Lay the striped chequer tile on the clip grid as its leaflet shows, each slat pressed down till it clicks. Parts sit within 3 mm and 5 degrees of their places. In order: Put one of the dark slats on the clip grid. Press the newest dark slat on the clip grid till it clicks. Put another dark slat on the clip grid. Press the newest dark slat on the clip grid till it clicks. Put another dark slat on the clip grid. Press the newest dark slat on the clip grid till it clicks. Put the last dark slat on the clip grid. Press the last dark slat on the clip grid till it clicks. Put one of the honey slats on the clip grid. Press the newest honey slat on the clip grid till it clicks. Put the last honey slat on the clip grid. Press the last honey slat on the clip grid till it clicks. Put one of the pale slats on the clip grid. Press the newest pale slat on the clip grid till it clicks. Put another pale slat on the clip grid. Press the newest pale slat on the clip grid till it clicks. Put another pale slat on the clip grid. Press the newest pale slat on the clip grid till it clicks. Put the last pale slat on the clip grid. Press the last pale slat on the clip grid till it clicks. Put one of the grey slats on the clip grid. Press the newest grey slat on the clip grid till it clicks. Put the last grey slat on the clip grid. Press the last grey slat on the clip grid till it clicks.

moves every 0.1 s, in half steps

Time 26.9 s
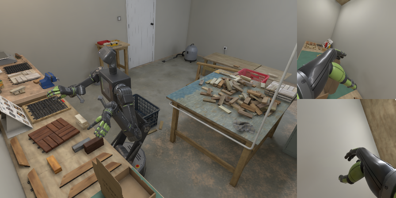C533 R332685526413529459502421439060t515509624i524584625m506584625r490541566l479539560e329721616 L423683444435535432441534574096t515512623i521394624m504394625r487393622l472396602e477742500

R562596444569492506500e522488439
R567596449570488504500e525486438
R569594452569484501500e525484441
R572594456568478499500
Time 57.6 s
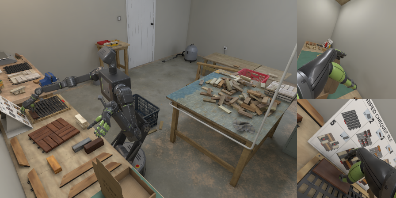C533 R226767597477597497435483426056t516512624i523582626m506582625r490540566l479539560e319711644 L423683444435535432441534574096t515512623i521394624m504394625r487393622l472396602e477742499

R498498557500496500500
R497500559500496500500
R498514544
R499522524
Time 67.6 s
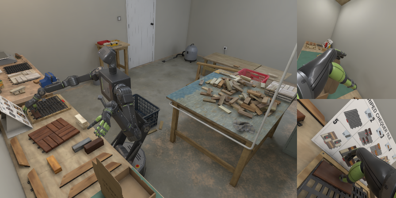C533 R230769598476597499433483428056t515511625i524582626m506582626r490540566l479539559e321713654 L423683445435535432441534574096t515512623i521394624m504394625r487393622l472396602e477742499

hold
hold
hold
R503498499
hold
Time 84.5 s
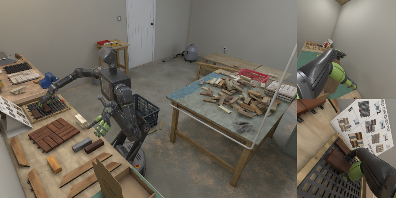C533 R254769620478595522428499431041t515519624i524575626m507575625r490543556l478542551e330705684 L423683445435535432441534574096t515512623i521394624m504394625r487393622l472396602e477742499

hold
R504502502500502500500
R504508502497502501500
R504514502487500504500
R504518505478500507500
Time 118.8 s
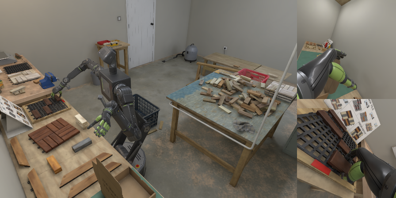C533 R258774672473596509428486432041t515519624i524575625m506575626r490543556l478542551e347689706 L423683445435535432441534574096t515512623i521394624m504394625r487393622l472396602e477742499

R500506504501502503500
R501506503507502504500
R503506499508500506500
R505502498
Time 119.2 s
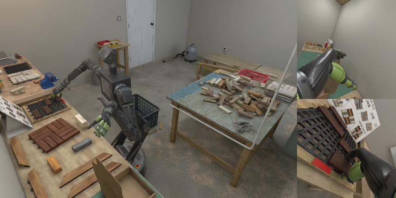C533 R258776673470595513428487432041t515519624i524575626m506576626r490543556l478542551e347689706 L423683445435535432441534574096t515512623i521394624m504394625r487393622l472396602e477742499

R509500500504500500500
R507502499507500495500t502523495i499487498m500487496
R504502497506500492500t501517496i499490498m500490497
R502502496505500494500t500505499i500496499m500496499
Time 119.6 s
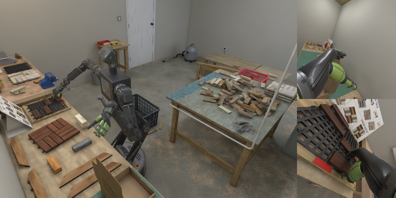C533 R259776673474595517428493431042t515519624i524576626m507576626r490543556l478542551e346689705 L423683445435535432441534574096t515512623i521394624m504394625r487393622l472396602e477742499

Rt500498500i500501500m500501500
Rt500497500i500503500m500503500
Rt500495500i500505500m500504500
Rt500494500i500505499m500505499r500498504l501498502
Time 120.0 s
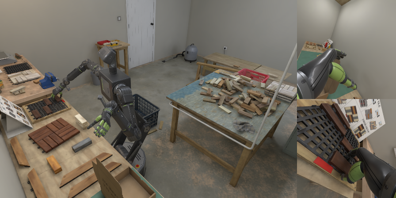C533 R259776673474595518428494431050t514515624i524581626m507580626r490543556l478542551e346690705 L423683445435535432441534574096t515512623i521394624m504394625r487393622l472396602e477742499

R502496501i500503500m500503500l501498505
Rt501498500i500501500m500501500r500498506l500499504
R502494501r500500504l500499503
R503482499i500499500r500500504l500500502
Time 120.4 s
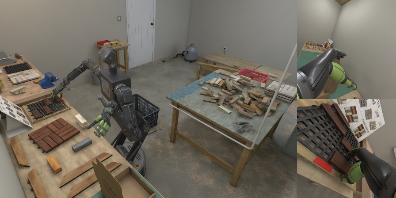C533 R259776673474595518428493431055t515512624i524582625m507582626r490541562l478539556e346689705 L423683445435535432441534574096t515512623i521394624m504394625r487393622l472396602e477742499

R503468499r500500502
R502466501494498499500r500500502l500500502
R500472500489498499500r500500502
R486480493486496497500l500500502
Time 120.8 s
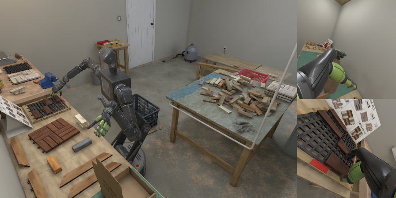C533 R259770673475596513428490431055t515512624i524582625m507582626r490541565l478539558e348687707 L423683445435535432441534574096t515512623i521394624m504394625r487393622l472396602e477742499

R471488483481496497500r500499501
R462492478481496497500l501500501
R465496480483496498500
R480496487489496499500
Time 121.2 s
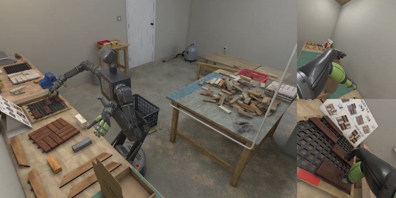C533 R251769668477597499430483430055t515512624i524582625m507582626r490540566l479539560e344692703 L423683445435535432441534574096t515512623i521394624m504394625r487393622l472396602e477742499

hold
hold
hold
hold
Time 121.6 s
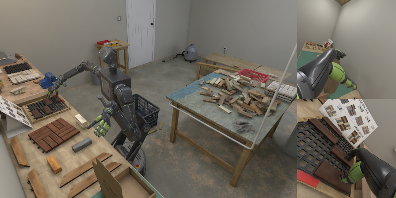C533 R251769668477597499431483430055t515512624i524582625m507582626r490540566l479539560e343693702 L423683445435535432441534574096t515512623i521394624m504394625r487393622l472396602e477742499

hold
R502500501
hold
R503498499
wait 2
R502498501
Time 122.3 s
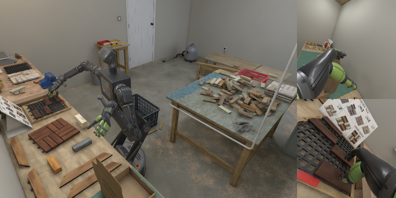C533 R251769668477597499431483430055t515512624i524582625m507582626r490540566l479539560e343693702 L423683445435535432441534574096t515512623i521394624m504394625r487393622l472396602e477742499

R502510501
R502520501
R502520501
R503520499
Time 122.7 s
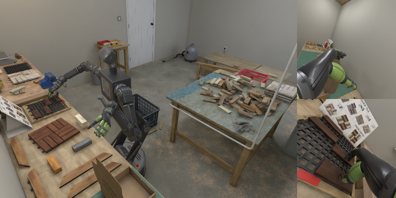C533 R251771669477597499430483430054t515513624i524582625m507582626r490540566l479539560e342694702 L423683445435535432441534574096t515512623i521394624m504394625r487393622l472396602e477742499

R501524498t500499501
R499526497t500498501
R499530497t501497502
R497530496t501495502
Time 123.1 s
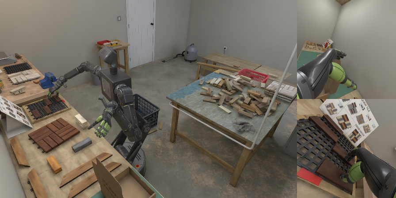C533 R251771669477597500430483431052t514515624i524582625m507582626r490540566l479539560e342695702 L424683444435535432441533574096t515512623i521394624m504394625r487393622l472396602e477742499

hold
R497532496t501494501
Rt501493501
Rt502492501
Rt502491501
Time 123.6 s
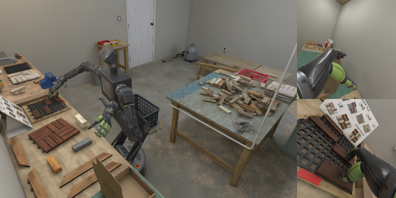C533 R251771669477597500430484431052t515515625i524582625m507582626r490540566l479539560e342695701 L424683444435535432441533574096t515512623i521394624m504394625r487393622l472396602e477742499

Rt501491500
R500526496t501487500i500503500m500502500
R502486496499498502500t501486500
R504442493499500502500t502485500i500502500
R510408467496504507500t501494500
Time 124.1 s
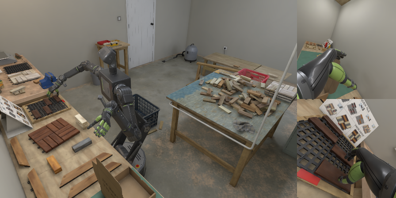C533 R251767669478597501430484431066t516503625i524584625m507584626r490540566l479539560e344691703 L422683445435535432441534574096t515512623i521394624m504394625r487393622l472396602e477742499

R523408438497506510500t499504500
R527432420499506511500t499507500
R526458414497506510500t499506500
R522472413496506507500
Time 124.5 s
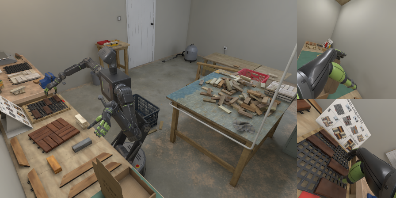C533 R256752654471596501428479434062t515508625i524584625m507584626r490540566l479539560e348686706 L423683445435535432441534574096t515512623i521394624m504394625r487393622l472396602e477742499

R525476398496508503500
R527476381497510496500
R528474371497512487500
R529472369497512479500e442542441
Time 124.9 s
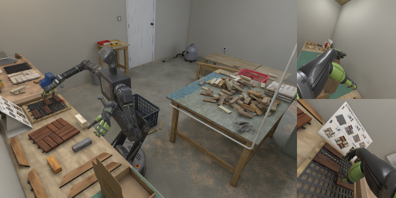C533 R261747629474597500423480439061t515509625i524584625m507584626r490540566l479539560e341692701 L423683445435535432441534573096t515512623i521394624m504394625r487393622l472396602e477742499

R528474375498508477500
R528476384499506479500
R523484411500504487500
R517486439
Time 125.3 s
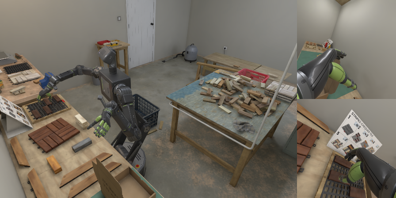C533 R267743604488599501418491443060t515509625i524584625m507584626r490540566l479539560e329699686 L423683444435535432441534574096t515512623i521394624m504394625r487393622l472396602e477742499

R511492470
hold
hold
hold
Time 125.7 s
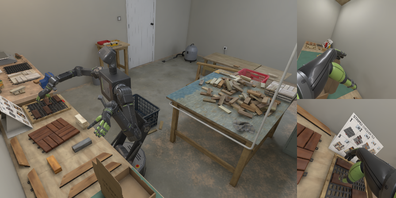C533 R268742600488599501418491443060t515509625i524584625m507584626r490540566l479539560e328700683 L423683445435535432441534574096t515512623i521394624m504394625r487393622l472396602e477742499

hold
hold
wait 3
B500501503
B501506514
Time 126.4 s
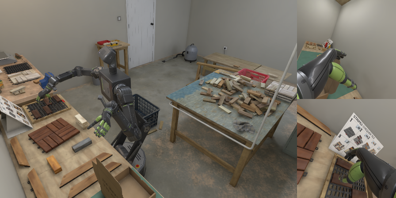C533 R268742600488599501418491443060t515509625i524584625m507584626r490540566l479539560e328700683 L423683445435535432441534573096t515512623i521394624m504394625r487393622l472396602e477742499

B501514530
B501521546
B501526558
B501529565
